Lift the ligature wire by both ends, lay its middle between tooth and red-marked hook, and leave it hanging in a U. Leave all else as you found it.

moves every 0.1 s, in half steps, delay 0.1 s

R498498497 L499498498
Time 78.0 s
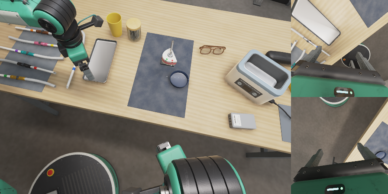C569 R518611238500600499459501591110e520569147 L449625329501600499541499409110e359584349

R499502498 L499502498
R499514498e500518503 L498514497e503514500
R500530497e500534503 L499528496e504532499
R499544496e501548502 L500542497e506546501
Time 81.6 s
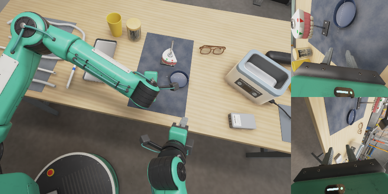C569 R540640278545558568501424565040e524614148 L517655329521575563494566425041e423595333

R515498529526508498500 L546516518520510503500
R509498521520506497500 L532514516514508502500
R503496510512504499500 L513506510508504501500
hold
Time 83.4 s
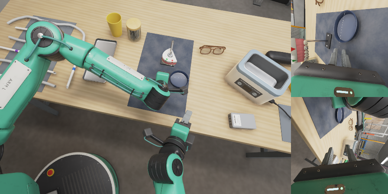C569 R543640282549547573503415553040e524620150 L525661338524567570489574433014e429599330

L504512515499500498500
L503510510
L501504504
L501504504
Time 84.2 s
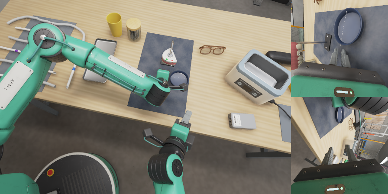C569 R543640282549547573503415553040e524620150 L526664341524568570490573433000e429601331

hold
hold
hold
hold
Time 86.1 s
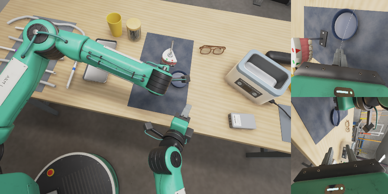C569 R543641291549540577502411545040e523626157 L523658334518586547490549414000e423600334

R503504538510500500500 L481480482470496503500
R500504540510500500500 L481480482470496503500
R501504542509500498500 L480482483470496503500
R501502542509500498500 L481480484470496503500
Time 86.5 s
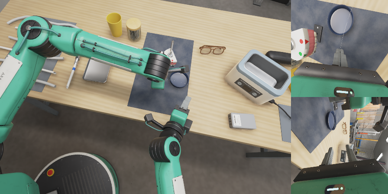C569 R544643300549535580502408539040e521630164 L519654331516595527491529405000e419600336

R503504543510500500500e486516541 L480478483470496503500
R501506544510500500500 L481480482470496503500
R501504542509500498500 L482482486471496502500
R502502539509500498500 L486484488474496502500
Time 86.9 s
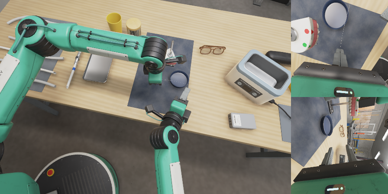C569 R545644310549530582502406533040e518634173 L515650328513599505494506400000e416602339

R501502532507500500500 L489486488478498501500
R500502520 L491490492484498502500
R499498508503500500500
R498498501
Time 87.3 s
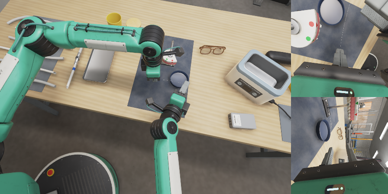C569 R545645316549526583501405530040e516636178 L513648327512599491495492400000e414604340

hold
hold
R503508500500500507496
R506518505498498514490
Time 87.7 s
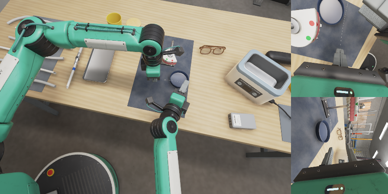C569 R545645316549526583502404529037e515636178 L513648327512599491495492400000e414604340

R508528511496498521500
R510530517496498521496
R511526522496498515500
R511518522499500508496
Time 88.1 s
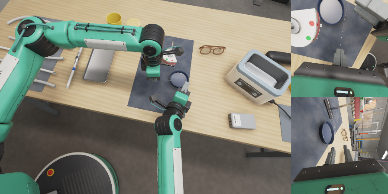C569 R548652320544535583515406532026e513635183 L513648327512599491495492400000e414604340

R507510520
R507506512
hold
hold
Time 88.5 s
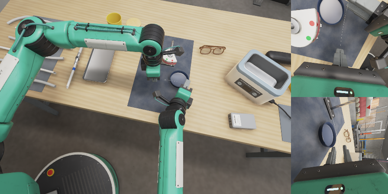C569 R550654324543536583517407532022e511635187 L513648327512599491495492400000e414604340

R498498497
R499498498500500500478
hold
R499498498
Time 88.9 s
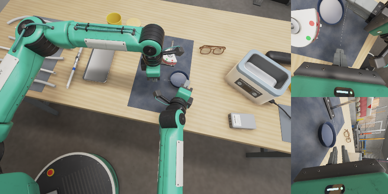C569 R550654324543536583517407532000e511635187 L513648327512599491495492400000e414604340

hold
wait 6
R498486497502500499500 L499490498499500498500e499494498
R499476498502500496500 L499482498498500494500
R498466501504500492500 L497474502498500494500
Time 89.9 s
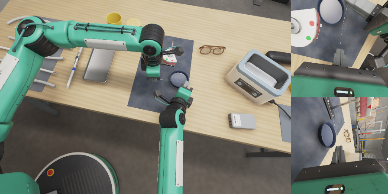C569 R550653324543535583517407531000e511634187 L513647327513599491495491401000e413602340

R496460508503500490500 L496472505498500494500
R497460512503500490500 L497472510497500492500
R496460515504500489500 L497474512497500492500
R498462517504500489500 L496474518497498492500
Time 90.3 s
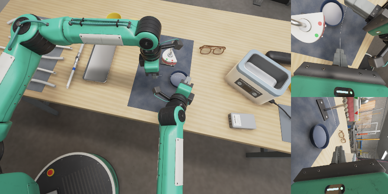C569 R550645327545531584510405530000e510632189 L512642329518598489495489401000e411602341

R499464518506502491500 L497476520497500492500
R496470521504502492500 L497480520497500492500
R497476522504500492500 L499486521498500494500
R499480518502500493500 L499490518498500494500
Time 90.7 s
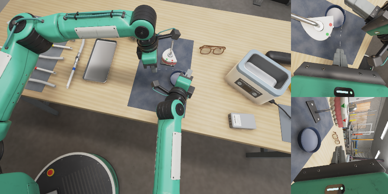C569 R550639332548526584504404527000e507629194 L512637333523596486495487401000e408602342

R498486511504500495500 L500492513
R498490504502500496500
R499496498
hold
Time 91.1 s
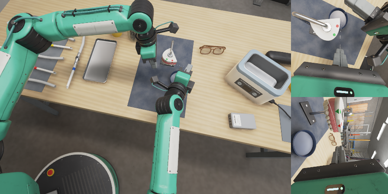C569 R550637334549523584501403526000e505629196 L512636336525596485494486401000e407603342

hold
L499498498
R499498498 L500498500
R500498510 L499496508
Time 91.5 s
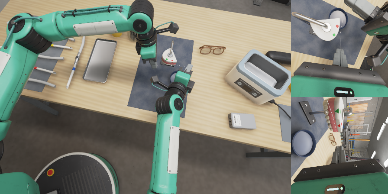C569 R550637334549523584501403526000e505629197 L512637336525596485494486401000e407603342

R500498520500498500500 L498496517
R496500528498490501500 L497498520500504497500
R496502528500482503500 L499502516499506496500
R496504515502486503500e478498524 L499508506499504496500e498502501
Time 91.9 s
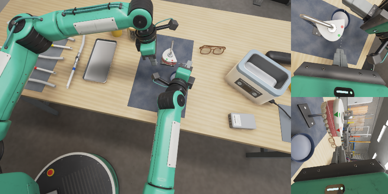C569 R550638341542524588500404526000e500626203 L512637340526595484492486401000e407604343

R498508501502494503500e488514511 L500512500501502494500e492504503
R500518493499500506500e494520509 L498514497501502492500
R498518494499500508500e493514508 L498518497499500488500
R496518495499500508500e493512508 L499516498499500488500
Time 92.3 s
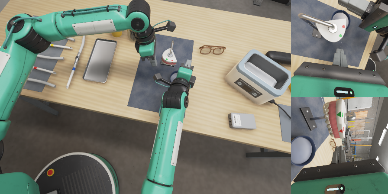C569 R550641341539525589503403526000e499628204 L512640340532593484490486401000e404606344

R496512495500500507500e495506506 L500512497500500490500
R498508494
L498500497500500497500
hold
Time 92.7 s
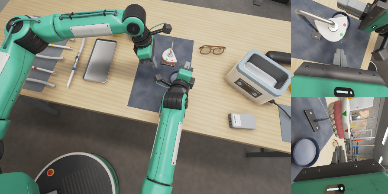C569 R550643341537526589506404526000e499629204 L513642340537592484489487401000e401607345

hold
R496506495498502507500 L500508497498500491500
R494514495496504515500 L503516498497500480500
R488522494497504522500 L506522498498498471500
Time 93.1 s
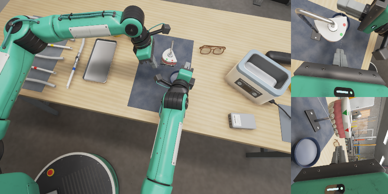C569 R549644341537529588512404527000e498629204 L514644340543589483488487402000e398610347

R485526494498504527500 L510522497499498468500
R484526492499504531500 L515526494497498470500
R480526493499504531500 L518524494498500471500
R477522493499504528500 L519520496499500473500
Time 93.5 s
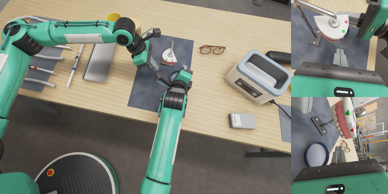C569 R547650341532537587532409527000e498631205 L516649341561578483487488401000e390616349

R496498495500500500500 L499498498500500500500
hold
hold
hold
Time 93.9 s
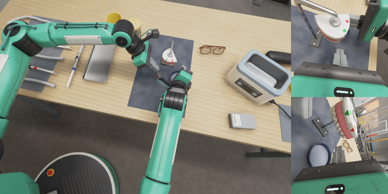C569 R546650341532537587532409527000e498631205 L516649341561577483487488401000e390616349

hold
R495502496500500503500 L502502496500500497500
R492506496499500508500 L505506496500500493500
R488508494498502517500 L508508497497502490500
R487510492497502520500 L510510497496502488500
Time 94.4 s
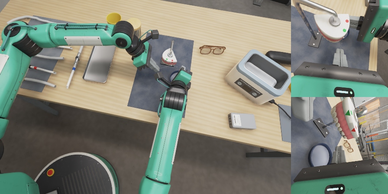C569 R546651341531539587536411527000e498632205 L517650341564575483487488402000e389618349

R484512492497500520500 L514510495496502488500
R482512493497500520500 L515510494498502487500
R481510494499502521500 L516510495496502485500
R481510494496502521500 L515508496496502485500
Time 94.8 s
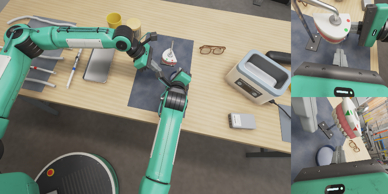C569 R543654340525545586550418528000e498633205 L520653340570568480484487402000e389622350

R480510493496502521500 L515508496495502486500
R481508492497502520500 L516506495496502488500
R482506493497500520500 L516504495498502487500
R484504495498500517500 L515502496498502487500
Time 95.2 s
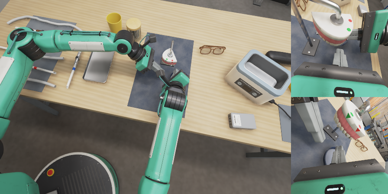C569 R538656340518551584563428529000e497633205 L524655340577559476481486403000e389625350

R484502495498500514500 L510500497497500490500
R488500494498500511500 L509500496498500494500
hold
hold
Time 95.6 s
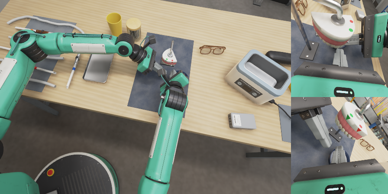C569 R536657339514553584569434530000e497634205 L526655340580555475480485403000e390627350

R498498497 L499498498502500499500
hold
hold
hold
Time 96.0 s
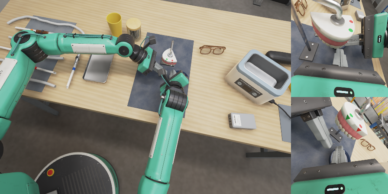C569 R536657339514553584569434530000e497634205 L526655340580554475480486403000e390627350

hold
L499498496
hold
hold
L500498497
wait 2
R498496497 L499496498
R499494498 L499494498
R497492500 L500492500
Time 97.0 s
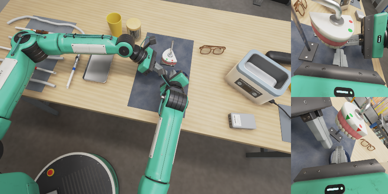C569 R536657339514553584569434530000e497633206 L526655339580555475480486403000e390627350

R496492498 L500490500
hold
hold
hold
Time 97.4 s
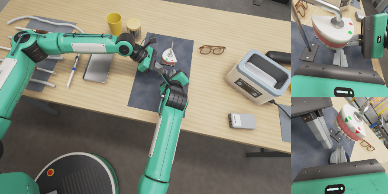C569 R536656340514553584569434530000e497633206 L527654340580555475480486403000e390627350

R498496491 L497496492
R502494486501500494500 L493496488500500503500
R510492483502502489500 L489494486500500510500
R514490485501502484500 L484492485502500516500
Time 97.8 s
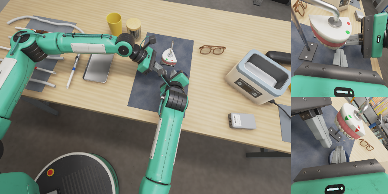C569 R537656338516552584566431530000e499633203 L525654338578557475480485403000e390626350

R519486486500500477500 L476486488501500522500e506470498
R520482487501500472500 L473482491501500524500
R524478489501500469500 L472480493502500526500
R524476492500500470500 L475482494503500528500
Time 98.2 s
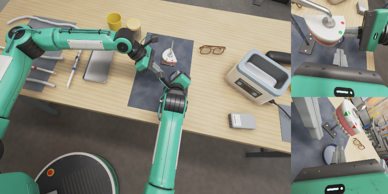C569 R542653336526548584552420530000e502631200 L520651336568570476483483403000e391620349

R520474493500500470500 L475476497502500529500
R518474494501502469500 L476474495502498529500
R518470494501502469500 L479472496502498529500
R515468494503500470500 L482470499503500528500
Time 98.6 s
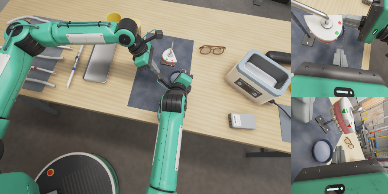C569 R547647335537541584532410529000e503627199 L516646336552582477488481403000e395614348

R514468495501500469500 L484470499503500528500
R511468494500502470500 L488468497502500526500
R505466496501502472500 L489468496502500526500
R505468496501500474500 L492468499501500524500
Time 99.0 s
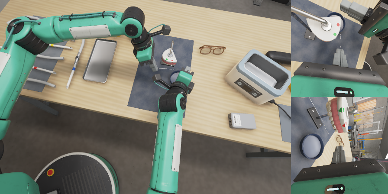C569 R549641335545531584512405529000e504624198 L513640336535591478491480402000e403608345

R502476496501500479500 L494476499502500519500
R502482496501500484500 L496482498501500514500
R500490497501500492500 L498490497
hold
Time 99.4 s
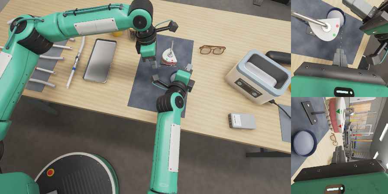C569 R550637335548526584501404529000e504624198 L512637336525594478493479402000e408604343

hold
R499498496500502500500
R499498496
L498498497501500502500
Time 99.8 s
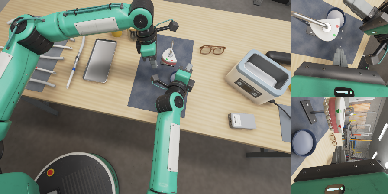C569 R550637335549526583501404529000e504624198 L512637336525594478493479402000e408604343

hold
hold
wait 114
R499496506 L499496508
R498496517500498500500 L500496517e509494496
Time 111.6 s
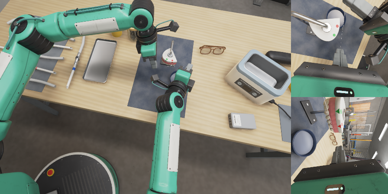C569 R550637335549526583501404529000e504624198 L512637336524595479493480402000e408604343

R495500526498490501500 L499500518500504497500
R495502526500482503500e469500536 L500500513500506497500e502502499
R496504515501486502500e478512524 L500506507499504496500e501512502
R498510501502494503500e491520514 L500512500501502494500
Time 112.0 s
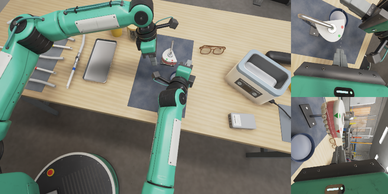C569 R550638341541527587500404530000e499624204 L512637340525594478491479403000e408604343

R498514494500500507500 L499518498500502490500
R496518495499500508500 L499516498499500488500
R495518496500500507500 L499516498499500488500
R496514495500500507500 L500512497500500490500
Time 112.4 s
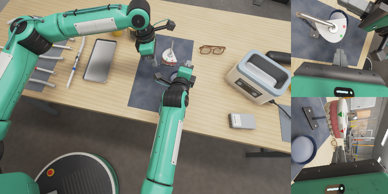C569 R550641341539529588504405530000e498626205 L513641340532592477488480403000e404608345

R497506492 L499506496
hold
hold
L499498498
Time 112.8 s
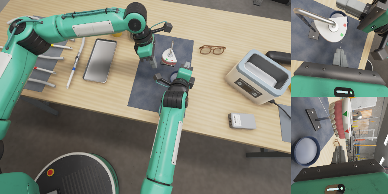C569 R550643341538530588506405529000e499627204 L513642340535591477488480403000e403609345

hold
hold
hold
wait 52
R495502496499502506500 L500502497500500493500
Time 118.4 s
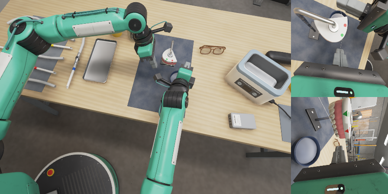C569 R550643341538530588506405529000e499627204 L513643340535591477488480403000e403609345

R494508495500502513500 L503508498500500487500
R489514496499502518500 L504514499500500483500
R489518496499502521500 L507514500497500480500
R488518497498502524500 L510516500497498477500
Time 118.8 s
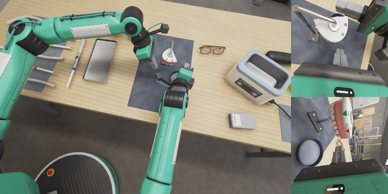C569 R549646341535535587518406530000e498628205 L514646340545586476486481403000e398613347

R485518496498502524500 L510516500497498477500
R484516495497504525500 L512516499499500478500
R485514494498504524500 L513512498499500478500
R485512494497502522500 L513512498499500478500
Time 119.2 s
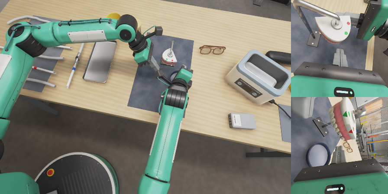C569 R546650341530542586536412531000e496629207 L517649341559577476483482403000e393618349

R485512494497502520500 L512510499498500481500
R485508496499502516500 L509506498498500484500
R488504497500502513500 L507504500499498488500e496504501
R492500496
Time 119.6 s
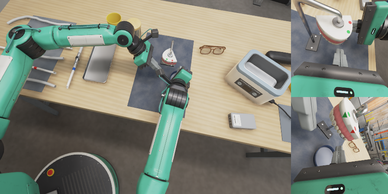C569 R544653341526547585547417531000e495630208 L519652341567570475482483403000e390621350

L502498496500500497500
L499498496
hold
hold
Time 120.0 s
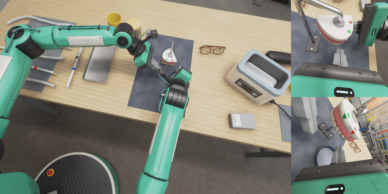C569 R543653341526547585548418531000e495630208 L520652341568569475482483403000e390621350

hold
R498498494
R497498492
hold
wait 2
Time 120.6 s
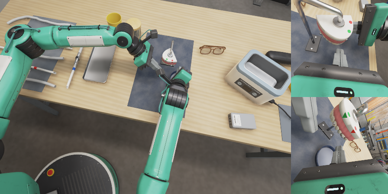C569 R543653341526547585548418531000e496630207 L520652341568569475482483403000e390621350

R494498495501500504500 L503498498500500497500
R489502496500500510500 L506502498500500493500
R486504495501500514500 L510504497500500490500
R484506495500502517500 L512504499499500488500
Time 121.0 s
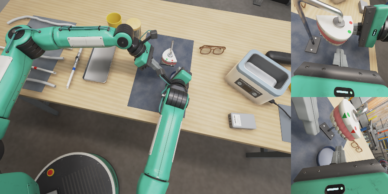C569 R542654341523548585553421531000e495630208 L521652341571566475481484403000e389622350

R482506493499502518500 L513504498499500488500
R481504494499502518500 L514504499500498487500
R481504494499502518500 L514504499500498487500
R482504496499502516500 L513502498499500488500
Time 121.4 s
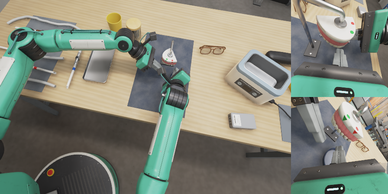C569 R539656341517552584564429530000e495631208 L524654341577559475480485403000e389625350

R486500495500500513500 L510500497500500490500
R489498496500500510500 L508500497500500493500
R494498495
hold
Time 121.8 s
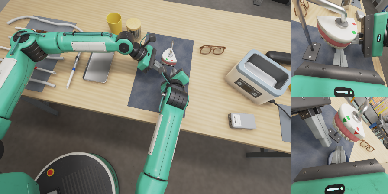C569 R537656341514553584569434530000e495632208 L526654341580555475480485403000e390627350

L500496497
hold
R498498494500500500515 L500498497502500499515
L499498498
L498498497500500500500
